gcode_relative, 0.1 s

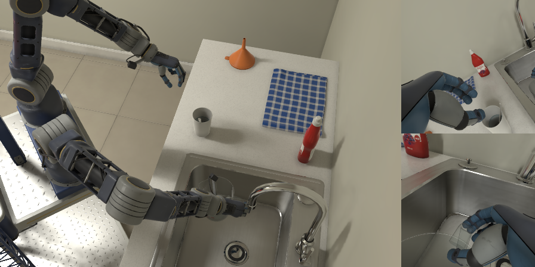R 652 -468 870, 46 38 -81, 60 -80 -3, 40, tips 13 13 104, 18 65 105, 4 66 105, -10 57 101. L 614 -109 1174, 4 -41 -91, -83 49 -26, 19, tips 13 -23 104, 20 -55 105, 5 -55 105, -9 -34 55. Camera 182 -984 2197, 31 51 -80, 86 -52 0

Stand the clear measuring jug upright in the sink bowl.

T1 G91 G1 X0.1 Y0.1 Z-1.0 A0.0 B0.0 C0.0 S25.0
T2 G91 G1 X0.0 Y0.0 Z0.0 A0.0 B0.0 C0.0 S19.5
